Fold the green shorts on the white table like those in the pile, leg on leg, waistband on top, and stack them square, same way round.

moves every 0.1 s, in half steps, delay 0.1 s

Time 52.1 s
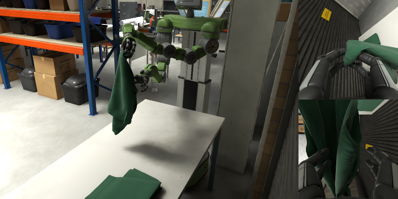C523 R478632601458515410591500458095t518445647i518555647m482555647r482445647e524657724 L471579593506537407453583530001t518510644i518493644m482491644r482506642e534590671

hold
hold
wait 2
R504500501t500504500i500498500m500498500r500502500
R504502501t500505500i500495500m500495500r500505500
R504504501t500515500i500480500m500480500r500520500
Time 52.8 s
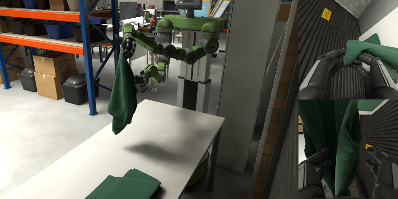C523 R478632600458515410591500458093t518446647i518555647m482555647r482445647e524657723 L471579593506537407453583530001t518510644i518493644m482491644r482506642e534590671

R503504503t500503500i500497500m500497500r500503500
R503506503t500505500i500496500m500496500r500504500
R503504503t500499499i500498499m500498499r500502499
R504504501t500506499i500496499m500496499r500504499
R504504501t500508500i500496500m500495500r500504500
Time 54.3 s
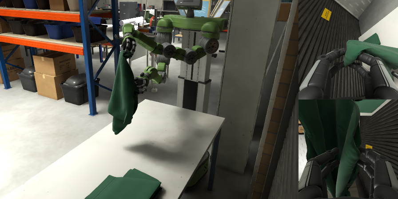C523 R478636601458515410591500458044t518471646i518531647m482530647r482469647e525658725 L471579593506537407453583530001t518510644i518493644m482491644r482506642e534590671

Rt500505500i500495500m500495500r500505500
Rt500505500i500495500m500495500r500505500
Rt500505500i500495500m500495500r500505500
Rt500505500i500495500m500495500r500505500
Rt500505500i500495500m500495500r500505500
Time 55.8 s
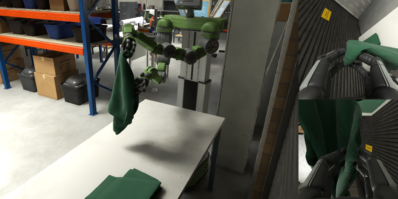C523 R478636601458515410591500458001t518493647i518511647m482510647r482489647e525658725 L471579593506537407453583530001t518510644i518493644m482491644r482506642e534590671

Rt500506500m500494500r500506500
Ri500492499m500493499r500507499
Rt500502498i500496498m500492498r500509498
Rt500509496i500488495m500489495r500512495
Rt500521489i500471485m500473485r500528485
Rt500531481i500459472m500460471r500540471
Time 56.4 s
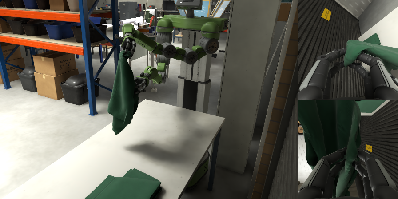C523 R478636601458515410591500458000t518495648i518511648m482508648r482491649e525658725 L471579593506537407453583530001t518510644i518493644m482491644r482506642e534590671

Rt500533478i500454467m500456466r500544466
hold
Rm500456467
hold
hold
hold
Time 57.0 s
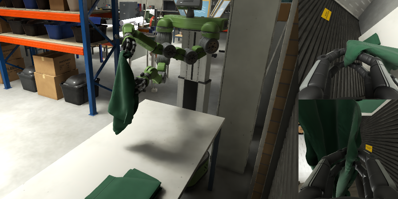C523 R478636601458515410591500458000t518495648i518511648m482508648r482492648e525658725 L471579593506537407453583530001t518510644i518493644m482491644r482506642e534590671

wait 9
R500496503503498503500 L510498502500502500500
R497496506504498507500 L514498503500504500500
R496496507507496513500 L520498503501508501500
R496494510510496516500 L527496505501510501500
R493492513511496517500 L532498505501512501500
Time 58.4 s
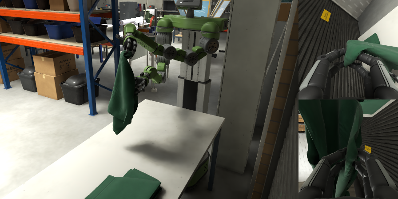C523 R478636601459516410591504459000t518495648i518511648m482508648r482492648e524658725 L472579593504537407454583531001t518510644i518493644m482491644r482506642e536593671

R491490511512494519500 L532500505501512501500
R491490511514494520500 L532500505501512501500
R491490511512494519500 L531500503500514500500
R491490511511494520500 L533502502501514499500
R494490511511494520500 L533502502503512500500
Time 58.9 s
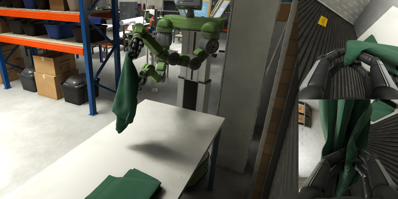C523 R475634604461519410590525466000t518496648i518511648m482508648r482492648e523657725 L480579594491538408458582538001t518510644i518493644m482491644r482506642e542604670

R494490511514494520500 L534500503503512500500
R494488511514494520500 L534500503501514501500
R494486511512494519500 L534502501501514501500
R496486513514492517500 L531504500503512500500
R496484513514492517500 L531504500503512500500
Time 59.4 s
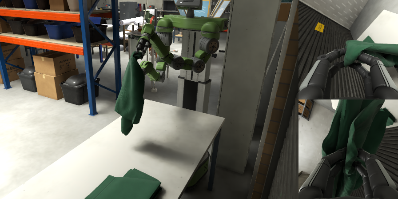C523 R472632607462523410586544475000t519496648i518511648m482508648r482492648e521656725 L488580594480540411463582545001t518510644i518493644m482491644r482506642e550611669

R496484513514492517500 L533502502503514500500
R496484513514492517500 L534502501503514500500
R497482514515490519500 L534504501501512499500
R498482516515490519500 L533506499501512499500
R497482517514492517500 L533508499504514499500
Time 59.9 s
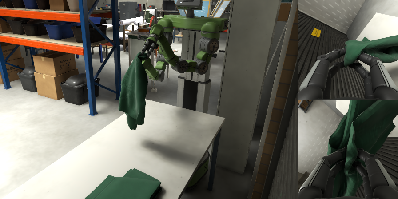C523 R471628610465529411579560488000t519496648i518511648m482508648r482492648e519653724 L495582594470542414470581550001t518510644i518493644m482491644r482506642e557616668

R498482516514492517500 L534508498504514499500
R500480514515492516500 L534512495504514499500
R503480514515492516500 L534514495506514497500
R503478514514490517500 L534514495506512497500
R503478514514490517500 L535516496504512499500
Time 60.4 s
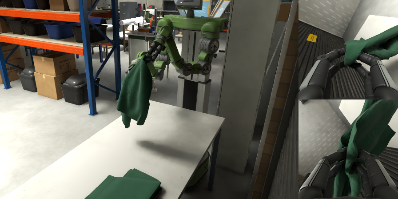C523 R470624613467535412570572503000t519496648i518511648m482508648r482492648e517650722 L503585593460545420478580556001t518510644i518493644m482491644r482506642e565620665

R501478513514492517500 L535518496504514499500
R505478511514492517500 L534518498504514499500
R507478510515490516500 L531518498504514499500
R507478510515488516500 L531520498504512499500
R505476511514488514500 L533518499506512497500
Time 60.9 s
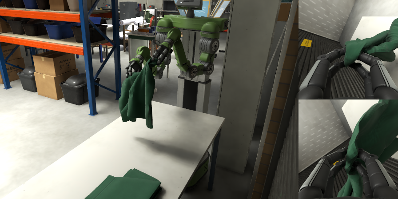C523 R471619616469541414558579517000t519496648i518511648m482508648r482492648e516646719 L510590591453549427486578561001t518510644i518493644m482491644r482506642e573624663

R508476511514488514500 L531520500504510496500
R508474511515486513500 L530520502504508496500
R508474511515486513500 L531524503506506497500
R508472511514488514500 L531524503506506497500
R508472511514488514500 L531526503504506496500
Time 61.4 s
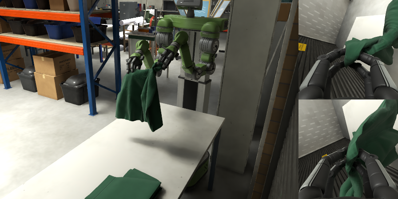C523 R473613618473550417544583535000t519496648i518511648m482508648r482492648e513640716 L519596591447553434494575565001t518510644i518493644m482491644r482506642e581628663

R510472513514488514500 L531528503504506496500
R507472513514488514500 L530526505504506496500
R508474511513488513500 L527524505506504497500
R507478510510492510500 L520520506504504499500
R506484509507494507500 L514514506503504497500
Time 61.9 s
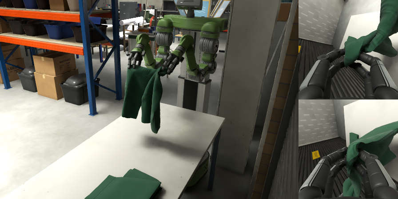C523 R475607621475556421530582548000t519496648i518511648m482508648r482492648e512633712 L525603591446557438499573568001t518510644i518493644m482491644r482506642e587631664

R503492506504496504500 L508506503
Re484516466
hold
hold
hold
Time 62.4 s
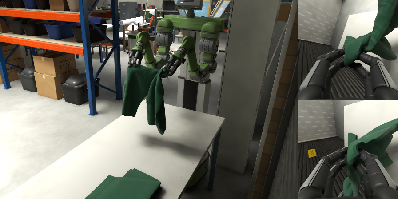C523 R475605622476558422524581553000t519496648i518511648m482508648r482492648e511631712 L528606592446559440502572569001t518510644i518493644m482491644r482506642e589632665

hold
hold
R501496504 L501500504
hold
L500498503
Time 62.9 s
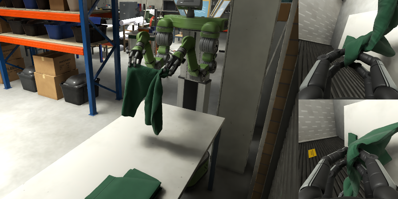C523 R475605622476558422524581553000t519496648i518511648m482508648r482492648e511631712 L528606592446559440502572569001t518510644i518493644m482491644r482506642e589632665

hold
hold
hold
hold
hold
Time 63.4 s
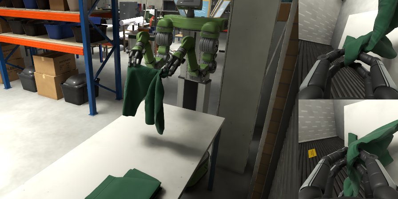C523 R475605622476558422524581553000t519496648i518511648m482508648r482492648e511630712 L528606592446559440502572569001t518510644i518493644m482491644r482506642e589632665

hold
hold
hold
hold
hold
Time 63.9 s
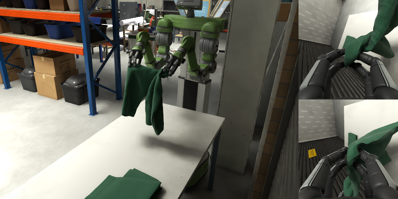C523 R475605622476558422524581553000t519496648i518511648m482508648r482492648e511630712 L528606592446559440502572569001t518510644i518493644m482491644r482506642e589632665

hold
hold
hold
hold
hold
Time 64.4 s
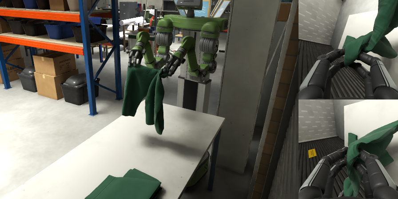C523 R475605622476558422524581553000t519496648i518511648m482508648r482492648e511630712 L528606592446559440502572569001t518510644i518493644m482491644r482506642e589632665

hold
hold
hold
hold
hold
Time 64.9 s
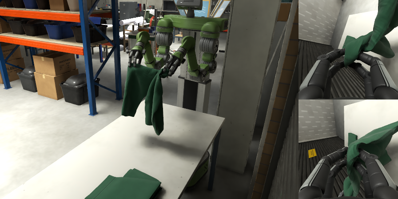C523 R475605622476558422524581553000t519496648i518511648m482508648r482492648e511630712 L528606592446559440502572569001t518510644i518493644m482491644r482506642e589632665

hold
hold
hold
hold
hold
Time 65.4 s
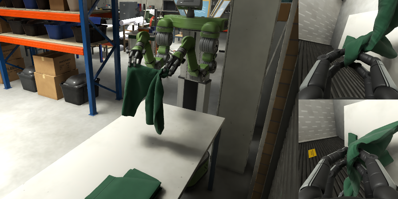C523 R475605622476558422524581553000t519496648i518511648m482508648r482492648e511630712 L528606592446559440502572569001t518510644i518493644m482491644r482506642e589632665

hold
hold
hold
hold
hold
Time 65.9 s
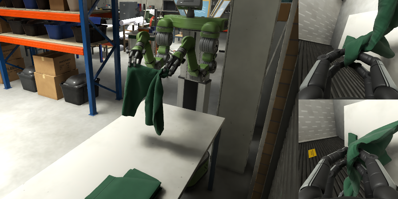C523 R475605622476558422524581553000t519496648i518511648m482508648r482492648e511630712 L528606592446559440502572569001t518510644i518493644m482491644r482506642e589632665

hold
hold
hold
hold
hold
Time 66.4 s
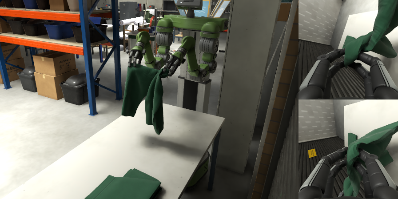C523 R475605622476558422524581553000t519496648i518511648m482508648r482492648e511630712 L528606592446559440502572569001t518510644i518493644m482491644r482506642e589632665

hold
hold
hold
hold
hold
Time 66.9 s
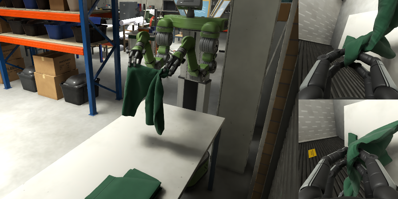C523 R475605622476558422524581553000t519496648i518511648m482508648r482492648e511630712 L528606592446559440502572569001t518510644i518493644m482491644r482506642e589632665

hold
hold
hold
hold
hold
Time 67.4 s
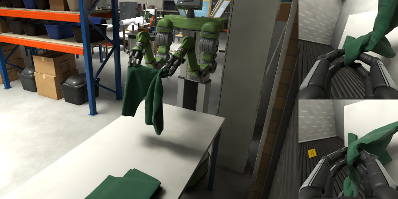C523 R475605622476558422524581553000t519496648i518511648m482508648r482492648e511630712 L528606592446559440502572569001t518510644i518493644m482491644r482506642e589632665

hold
hold
hold
hold
hold
hold
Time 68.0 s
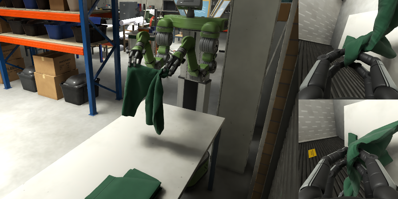C523 R475605622476558422524581553000t519496648i518511648m482508648r482492648e511630712 L528606592446559440502572569001t518510644i518493644m482491644r482506642e589632665

hold
hold
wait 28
R501498504 L501498504
R503500511 L504500510501500501500
R505502520500502500500 L505502517503500503500
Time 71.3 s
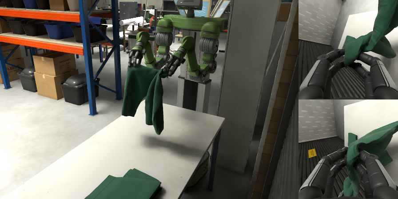C523 R475605622476558422524581553000t519496648i518511648m482508648r482492648e511631712 L528606592446559440502572570001t518510644i518493644m482491644r482506642e589632665

R509504530 L510502524504498504500
R514504537500502500500 L512504530504498504500
R514506543500504500500 L514506534506498506500
R515506544 L512506536506498506500
R515508544500504497500 L511508537507498507500
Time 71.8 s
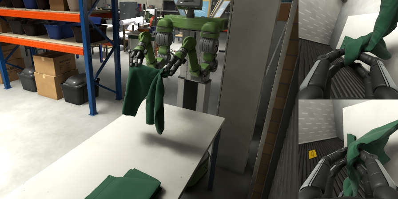C523 R478607630474558423525581552000t519496648i518511648m482508648r482492648e514634716 L530608598445559442497569572001t518510644i518493644m482491644r482506642e591634669

R515508544 L511508537508500506500
R515508544500504500500 L514508537508500506500
R513508545500504500500 L514506537506498506500
R515508544 L514506537506498506500
R513508545501502499500 L514508537508498506500
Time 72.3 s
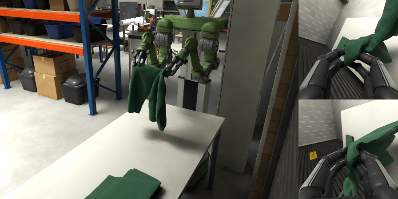C523 R481609641472558423528581551000t519496648i518511648m482508648r482492648e517638724 L533610608442559444493565576001t518510644i518493644m482491644r482506642e596636676

R513508545500504500500 L512508536508498506500
R515508544500504500500 L512508536507498507500
R516508543501504499500 L512508536506498506500
R515508544 L514510537507498504500
R515508544499504499500 L514508537508498506500
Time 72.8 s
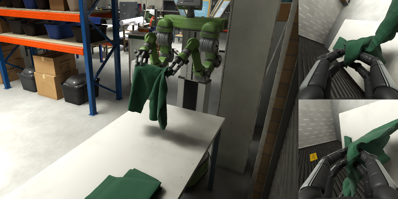C523 R485611651470558424530581550000t519496648i518511648m482508648r482492648e521642733 L536612616440559446488560579001t518510644i518493644m482491644r482506642e601639682

R515508544 L514508537507498507500
R515508544500504500500 L512508536507500507500e519512523
R515508544501504499500 L512508536507500507500
R515508544 L514508534507498504500
R514508543500502500500 L515508536507498504500
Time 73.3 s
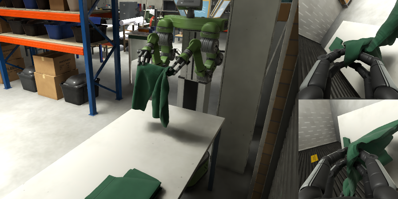C523 R488614663468558425532581549000t519496648i518511648m482508648r482492648e526646741 L539615625438559449484554583001t518510644i518493644m482491644r482506642e607641689

R515508544500504500500 L514508537507498507500
R515508544 L514508537507498507500
R514508543501502499500 L511506534507498507500
R512508538501504499500 L511506531507498504500
R509506530 L510506524506498503500
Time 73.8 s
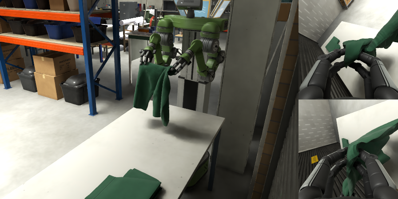C523 R492616675466558426534581548000t519496648i518511648m482508648r482492648e531648750 L542617635435559451479548585001t518510644i518493644m482491644r482506642e613643696

R507504521 L507504518503500503500
R504502513 L504502510
L501500504501500501500
L500500500
hold
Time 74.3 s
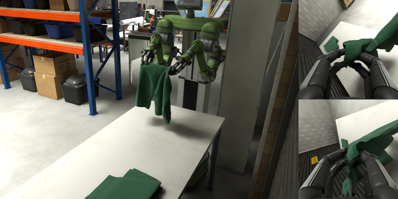C523 R493617679466558426535581548000t519496648i518511648m482508648r482492648e533649754 L543618638435559452478546586001t518510644i518493644m482491644r482506642e616644699

hold
hold
R500500500
L500500500
hold
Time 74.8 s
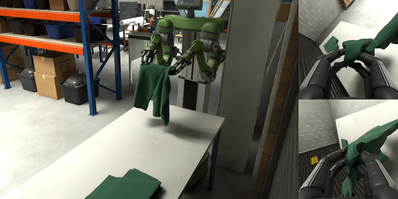C523 R493617678466558426535581548000t519496648i518511648m482508648r482492648e533649754 L543618638435559452478546586001t518510644i518493644m482491644r482506642e616644699

hold
hold
hold
B494499503
B483496510
